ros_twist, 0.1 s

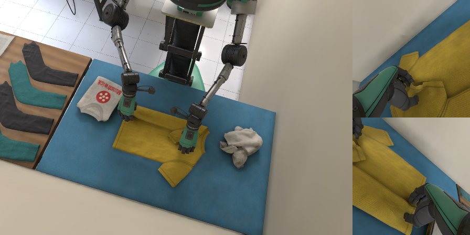R 593 -118 38, -14 2 -99, 99 1 -14, 31, tips 15 24 125, 21 70 126, 4 69 125, -13 70 122, -28 72 109. L 666 166 34, -2 0 -100, -100 -1 2, 32, tips 15 -23 124, 21 -70 125, 4 -71 125, -12 -71 121, -28 -73 109. Base. Camera 931 115 1031, -36 -2 -93, -28 96 9

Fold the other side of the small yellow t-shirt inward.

right_twist: {linear: {x: 0.038, y: 0.002, z: -0.004}, angular: {x: -0.05, y: -0.11, z: 0.00}}
right_gripper: {position: 0.031}
right_thumb: {thumb_x: 0.000, thumb_y: 0.000, thumb_z: 0.000}
right_index: {index_x: 0.000, index_y: 0.000, index_z: 0.000}
right_middle: {middle_x: 0.000, middle_y: 0.000, middle_z: 0.000}
right_ring: {ring_x: 0.000, ring_y: 0.000, ring_z: 0.000}
right_little: {little_x: 0.000, little_y: 0.000, little_z: 0.000}
left_twist: {linear: {x: 0.057, y: -0.003, z: 0.000}, angular: {x: -0.04, y: -0.18, z: 0.00}}
left_gripper: {position: 0.032}
left_thumb: {thumb_x: 0.000, thumb_y: 0.000, thumb_z: 0.000}
left_index: {index_x: 0.000, index_y: 0.000, index_z: 0.000}
left_middle: {middle_x: 0.000, middle_y: 0.000, middle_z: 0.000}
left_ring: {ring_x: 0.000, ring_y: 0.000, ring_z: 0.000}
left_little: {little_x: 0.000, little_y: 0.000, little_z: 0.000}
cmd_vel: {linear: {x: 0.000, y: 0.000}, angular: {z: 0.00}}
